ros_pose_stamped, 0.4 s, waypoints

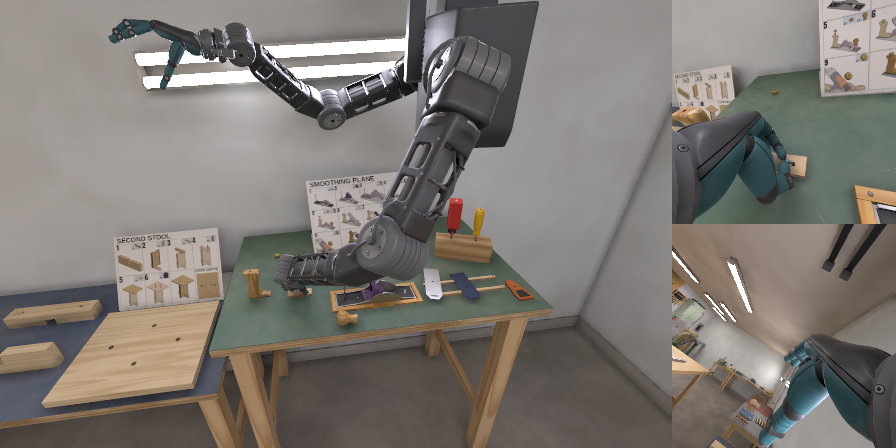R 720 126 698, 75 35 -57, 52 24 82, 96, tips 15 -12 123, 21 106 124, 4 106 125, -13 107 122. L 432 91 18, -26 -23 -94, -68 73 0, 0, tips 17 -35 107, 19 -53 108, 6 -43 69, -10 -41 61. Base. Camera 210 853 680, 11 -87 -47, -99 -10 -5
right_pose: {position: {x: 0.7201, y: 0.1265, z: 0.6984}, orientation: {x: 0.477, y: 0.747, z: 0.391, w: 0.250}}
right_gripper: {position: 0.0960}
right_thumb: {thumb_x: 0.0150, thumb_y: -0.0121, thumb_z: 0.1231}
right_index: {index_x: 0.0211, index_y: 0.1057, index_z: 0.1242}
right_middle: {middle_x: 0.0040, middle_y: 0.1064, middle_z: 0.1253}
right_ring: {ring_x: -0.0125, ring_y: 0.1067, ring_z: 0.1216}
left_pose: {position: {x: 0.4322, y: 0.0907, z: 0.0185}, orientation: {x: 0.359, y: -0.917, z: 0.063, w: 0.164}}
left_gripper: {position: 0.0000}
left_thumb: {thumb_x: 0.0172, thumb_y: -0.0348, thumb_z: 0.1065}
left_index: {index_x: 0.0189, index_y: -0.0534, index_z: 0.1081}
left_middle: {middle_x: 0.0064, middle_y: -0.0434, middle_z: 0.0685}
left_ring: {ring_x: -0.0098, ring_y: -0.0412, ring_z: 0.0610}
base: {forward: 0.0000, left: 0.0000, turn_left: 0.000}

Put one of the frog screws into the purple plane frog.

right_pose: {position: {x: 0.7202, y: 0.1263, z: 0.6984}, orientation: {x: 0.477, y: 0.747, z: 0.391, w: 0.250}}
right_thumb: {thumb_x: 0.0149, thumb_y: -0.0120, thumb_z: 0.1231}
right_index: {index_x: 0.0211, index_y: 0.1056, index_z: 0.1242}
right_middle: {middle_x: 0.0039, middle_y: 0.1063, middle_z: 0.1253}
right_ring: {ring_x: -0.0126, ring_y: 0.1067, ring_z: 0.1216}
left_pose: {position: {x: 0.4304, y: 0.0891, z: 0.0180}, orientation: {x: 0.365, y: -0.931, z: -0.001, w: 0.003}}
left_thumb: {thumb_x: 0.0178, thumb_y: -0.0381, thumb_z: 0.1050}
left_index: {index_x: 0.0192, index_y: -0.0514, index_z: 0.1071}
left_middle: {middle_x: 0.0063, middle_y: -0.0434, middle_z: 0.0684}
left_ring: {ring_x: -0.0098, ring_y: -0.0413, ring_z: 0.0610}
base: {forward: 0.0002, left: 0.0001, turn_left: 0.000}
